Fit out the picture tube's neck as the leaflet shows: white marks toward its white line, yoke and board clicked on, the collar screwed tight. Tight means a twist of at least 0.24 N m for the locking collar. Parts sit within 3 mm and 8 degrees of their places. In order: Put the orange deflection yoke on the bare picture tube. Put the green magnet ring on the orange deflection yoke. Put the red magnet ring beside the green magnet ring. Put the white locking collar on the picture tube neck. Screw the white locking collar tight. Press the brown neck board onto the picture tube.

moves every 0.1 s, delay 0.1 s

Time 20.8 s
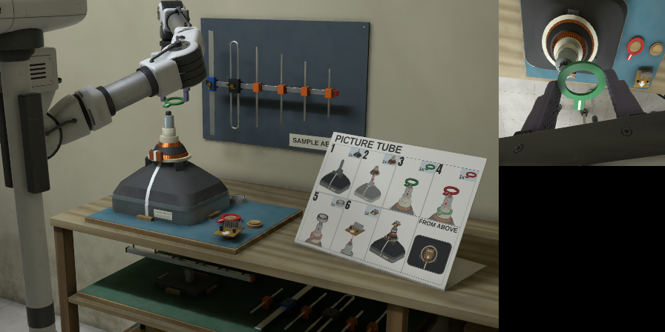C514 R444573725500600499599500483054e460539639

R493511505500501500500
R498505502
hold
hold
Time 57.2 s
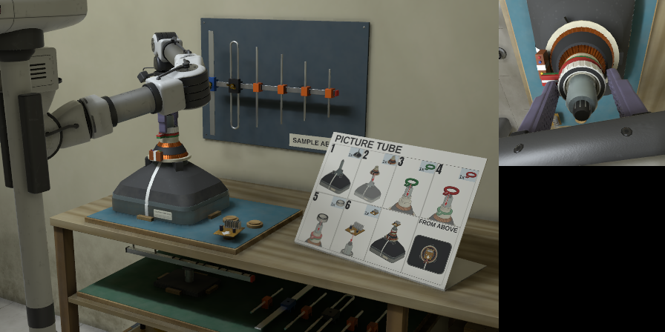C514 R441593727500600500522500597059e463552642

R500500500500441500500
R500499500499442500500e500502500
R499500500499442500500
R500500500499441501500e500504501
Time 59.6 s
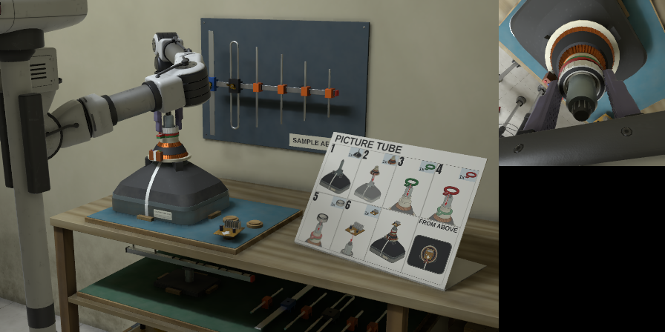C514 R441593727499600499589502546050e462550642

R499500500501562498500
R500500500501562498500e499490498
R500500500500563498500
R499500500500563498500e497488499
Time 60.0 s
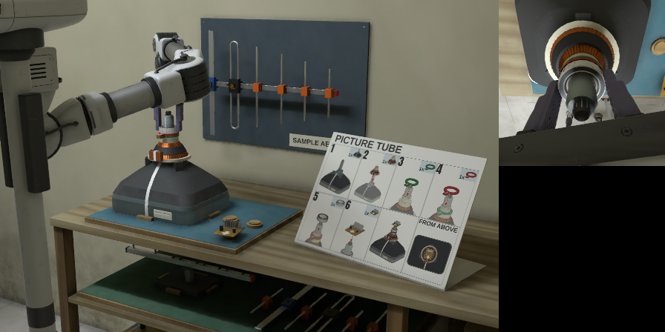C514 R441593727498600500592502462050e462548641

R499500500500562498500
R499500500499562498500e496488499
R499500500499562499500
R499500500499562499500e495487500
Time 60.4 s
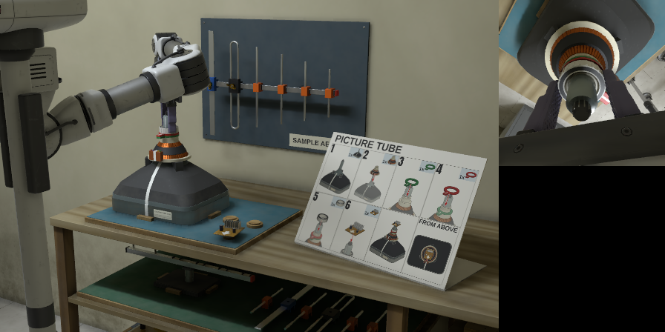C514 R441593728499600501529501404050e462544640

R499500500499561499500
R499500500499548499500
R499500500500531500500e497493500
R499500500500520500500
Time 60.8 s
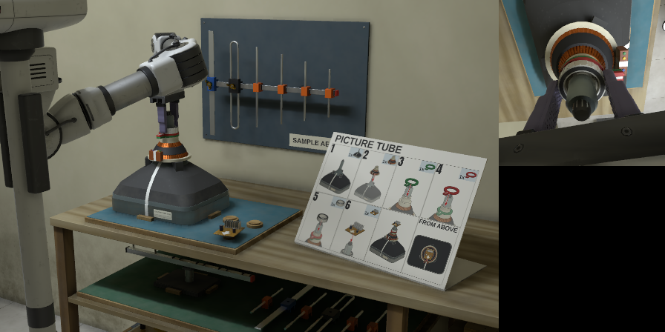C514 R441593727500600500456500410050e460540640

R499500500500517500500
R499500500500517500500
R499500500500517500500
R500500500500512500500
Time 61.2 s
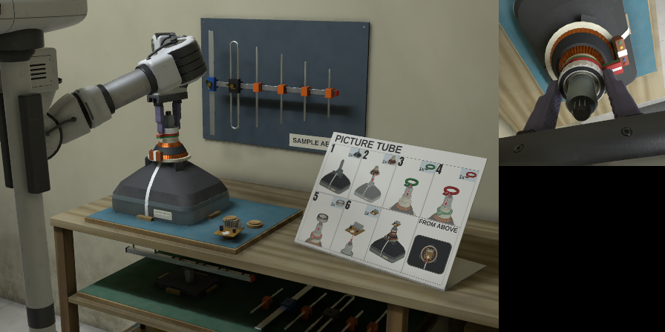C514 R441593727500600500435500424050e460538639

hold
hold
R499500500500501500520
hold
hold
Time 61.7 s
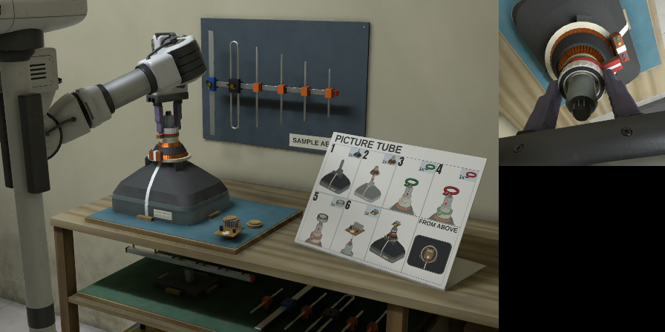C514 R441593727500600500430500429050e460538640

R500500500
hold
hold
R501488500e497492499
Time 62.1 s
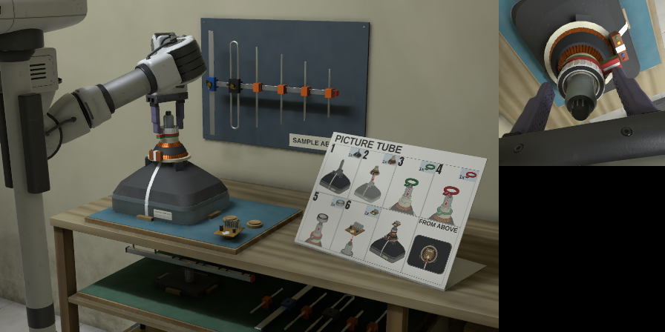C514 R440593727500600500429500429070e459538640

R501477500e495487499
R502476497500498500500
R505486492500495500500
R513498483500489500500
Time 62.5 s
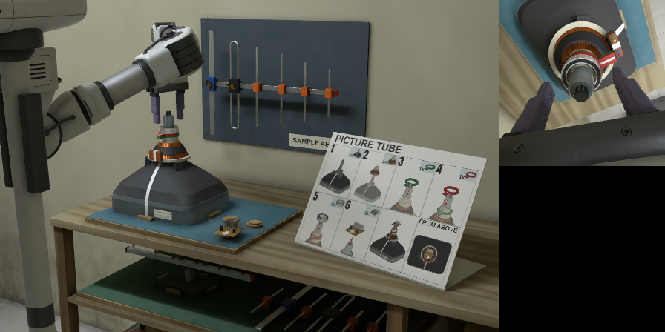C514 R441586727500600500431500428070e458534639

R518509475500484500500
R523518468500477501500
R526524464499472501500e522513463
R528527462499468500500e521515461
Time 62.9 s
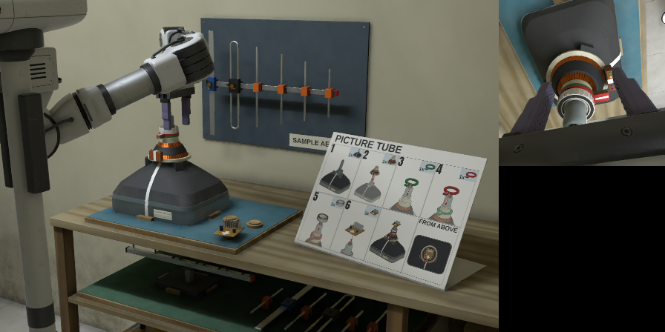C514 R449590716500600500452500412070e464536629

R527527462500466500500e519517460
R526528462500464501500e517521460
R526529462499463500500e514521461
R526529463499462500500e512522462
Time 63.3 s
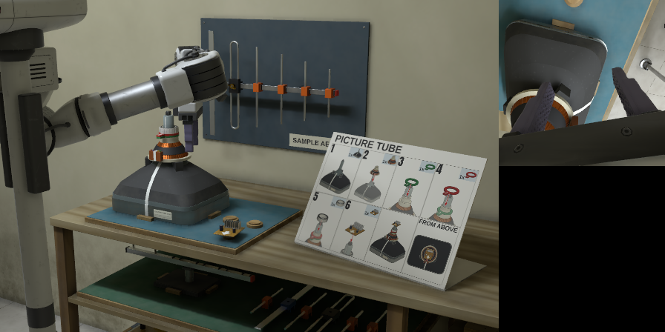C514 R460602700500600501499501400070e472543613

R526529464499462500500e510522461
R526530464499462501500e507521463
R525531464499463500500e505522462
R524532465500464500500e502520464
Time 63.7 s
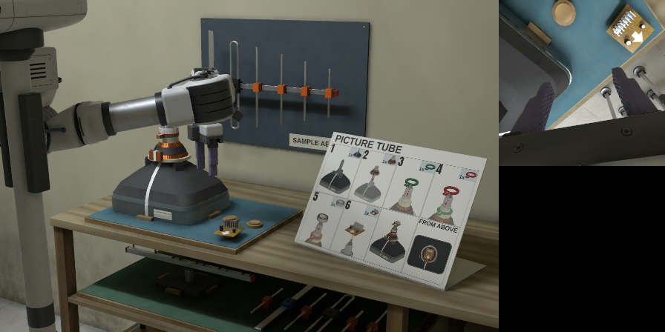C514 R471614685500600500550500413070e476552597

R523534466500466500500
R522537470499469500500
R519537474499473500500
R512534482500479500500
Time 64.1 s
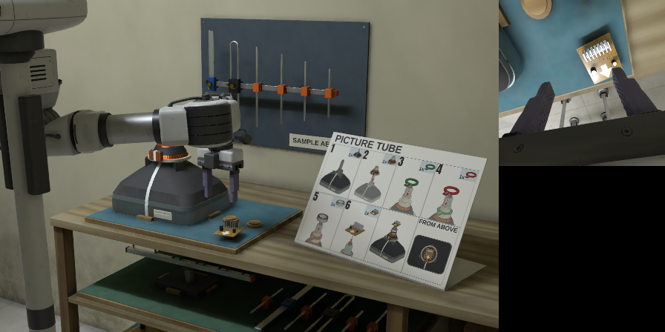C514 R480629672500600500584500445070e477561583

R507527490500485500500e500513492
R503516496500492500500e500506498
R501506499500497500500
hold
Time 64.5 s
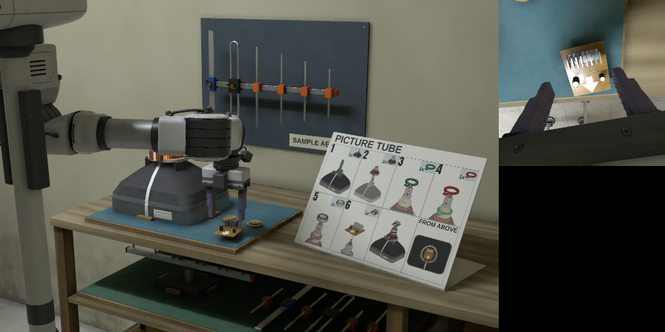C514 R483638668500600500592500461070e476567578

hold
hold
hold
R503510499
R505521497
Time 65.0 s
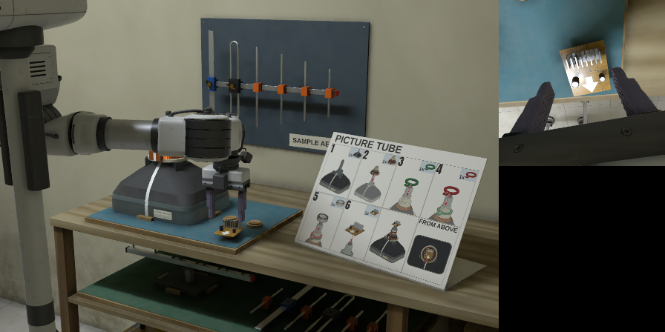C514 R483638667500600500592500461070e476568578

R504524497
R502519499
R500510500
hold
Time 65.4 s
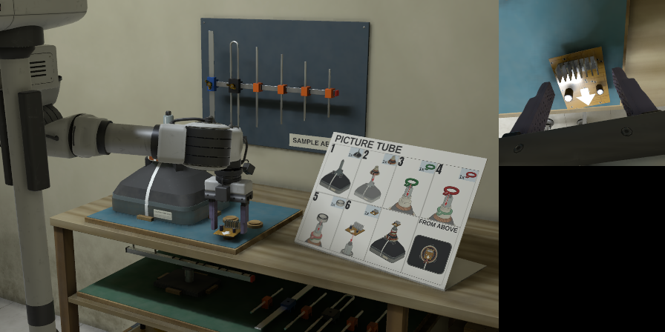C514 R484646667500600500592500461070e476572578

R500500500
R500500500500500500472
hold
R500500500
hold
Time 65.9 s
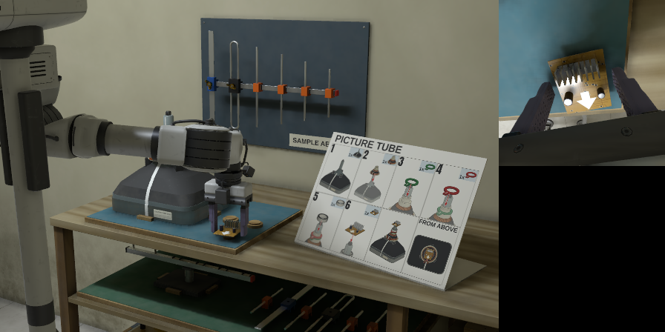C514 R484647667500600500592500461070e476573578

hold
hold
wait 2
R499486501
R498472503e501482502
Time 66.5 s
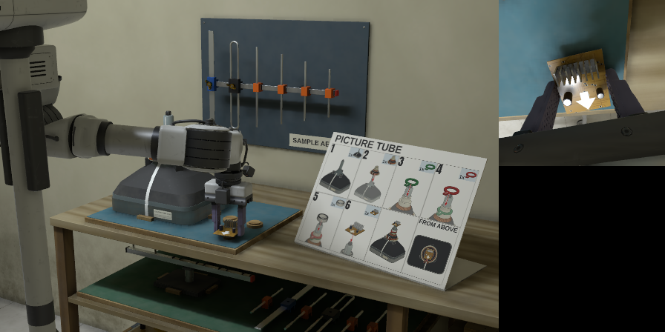C514 R484647667500600500592500461055e476573578

R494460509500501500500
R490456515
R487453519500502500500
R485453521500502500500e501476520
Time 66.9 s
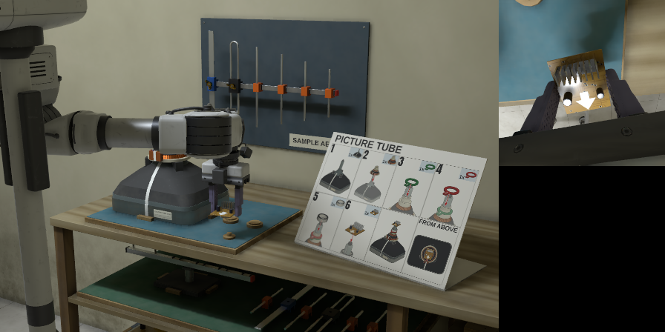C514 R482633670500600500592500460055e477565580

R484453522500502500500e500474522
R484453523500502500500e499475523
R484454523500502500500e498477524
R483455524500502500500e496475527
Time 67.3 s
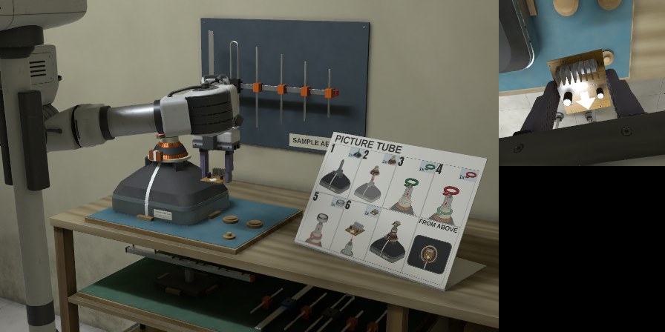C514 R475613679500600500591500458055e477555589

R482456526500502500500
R480458528500503500500
R478461530500503500500
R477464532500502500500e490479535
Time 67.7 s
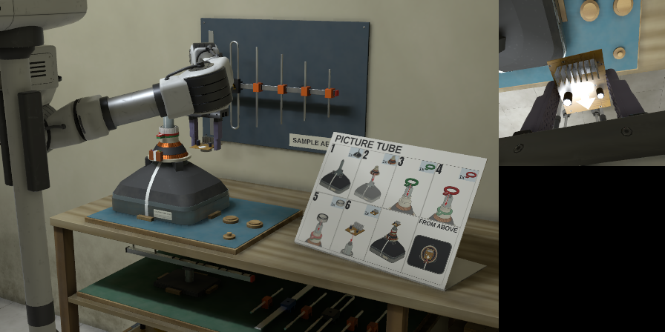C514 R468595690500600500589500455055e475546600

R475467535500502500500e487479539
R473471537500502500500e485482540
R471477539500502500500e484489542
R471481541501502500500e481489544
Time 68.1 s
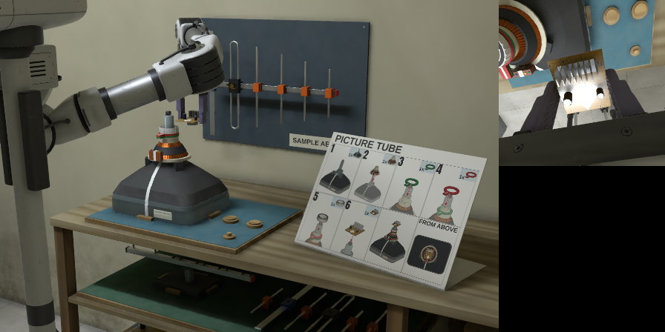C514 R458581704500600500588500452055e470538616

R470486542501502499500
R471490540
R475495533500501500500
R482498525500501500500
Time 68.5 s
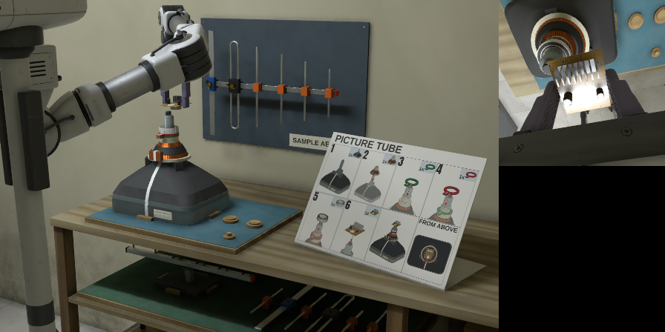C514 R445575721500600500587500450055e462535634

R490500514
hold
hold
hold
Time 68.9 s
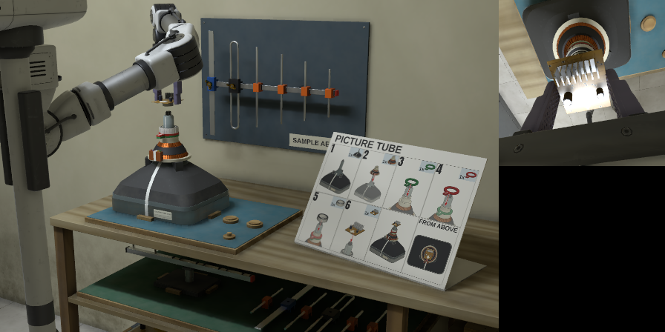C514 R441574728500600500586500449055e458535641

R500504500
R500508500e501500499
R500510500
R500510500
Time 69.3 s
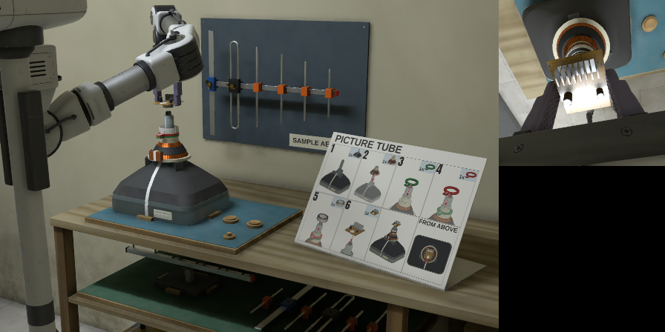C514 R441576728500600500586500449055e458536641

R500511500
R500511500
R500510500
R500509500
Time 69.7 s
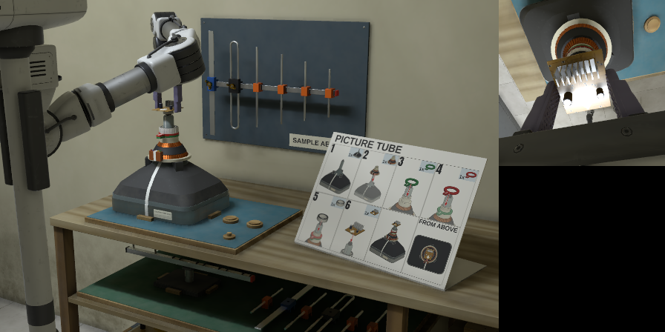C514 R441580728500600500586500449055e459538641

R500512500
R500516500
hold
hold
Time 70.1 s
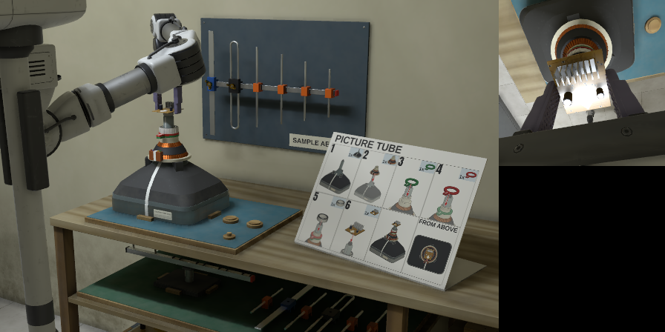C514 R441581727500600501586500449055e460538641

R500515500
hold
hold
R500511500
R500506500
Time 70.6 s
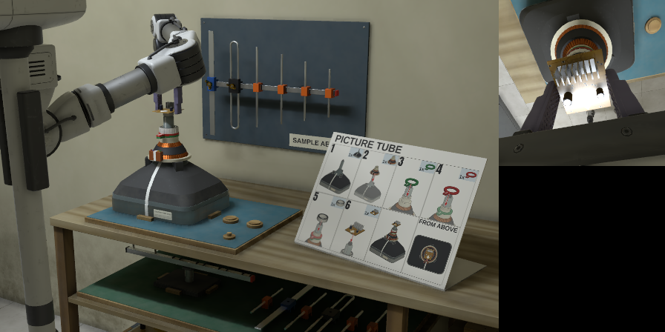C514 R441581727500600501586500449055e460539641

R500502500
R500498500
hold
hold
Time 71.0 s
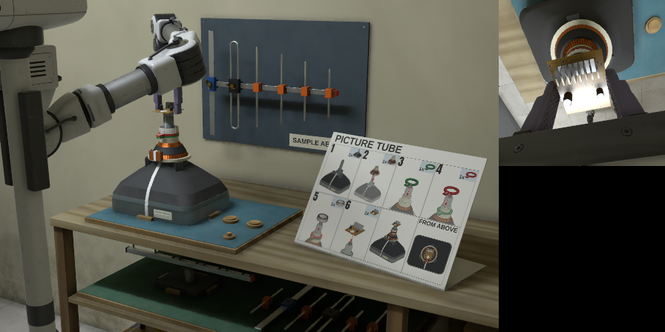C514 R441581727500600501586500449055e460539641

R500500500500500500500
hold
hold
hold
R500500500500500500519
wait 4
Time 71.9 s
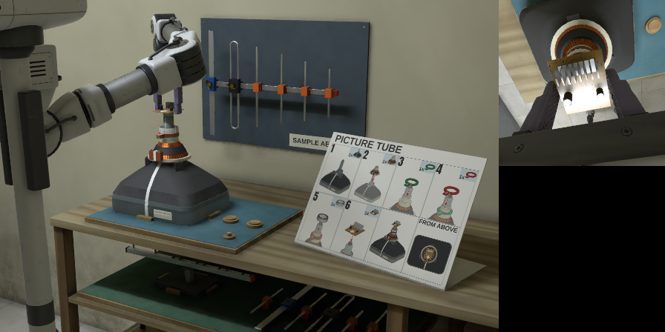C514 R441581727500600501586500449063e460539640

hold
hold
hold
R500486500
R500472500499500500500
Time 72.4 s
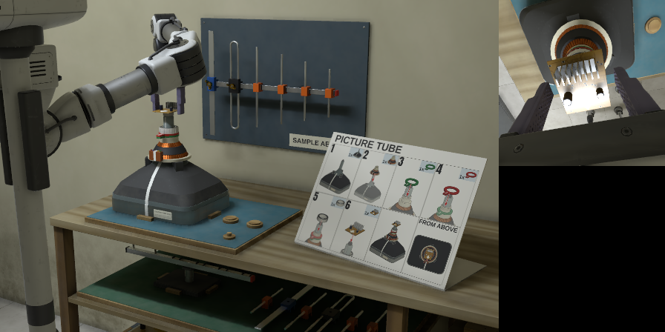C514 R441581727500600501586500449074e460539641

R497463497
R493463491e493481496
R487466482e497480488
R482470475e501481483
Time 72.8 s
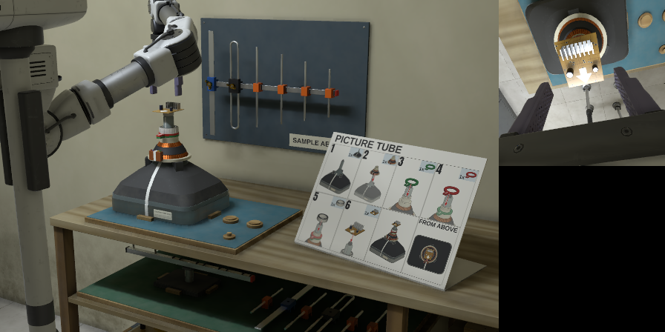C514 R439566725500600500586500449074e457533641

R482478475
R485486480
R492494489
R497498496
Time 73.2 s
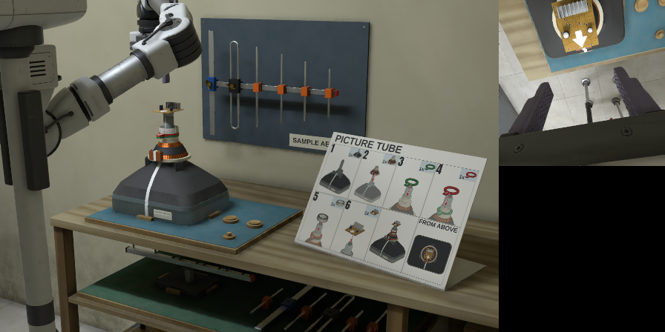C514 R432558716500600500586500449074e458527634

hold
hold
hold
hold
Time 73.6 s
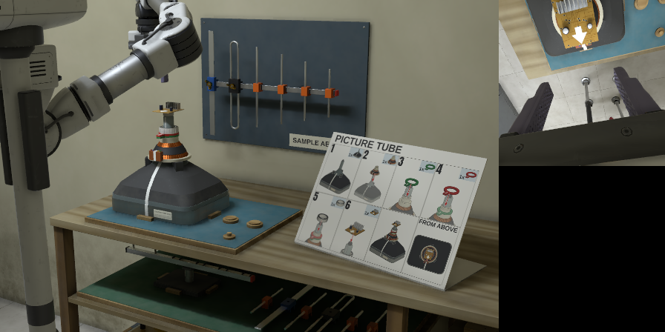C514 R432558716500600500586500449074e458527634

hold
hold
hold
hold
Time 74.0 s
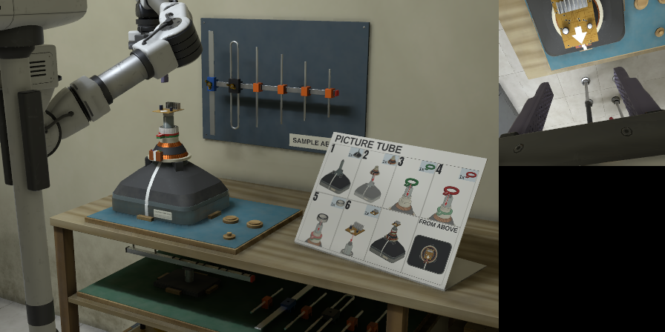C514 R432558716500600500586500449074e458527634

done
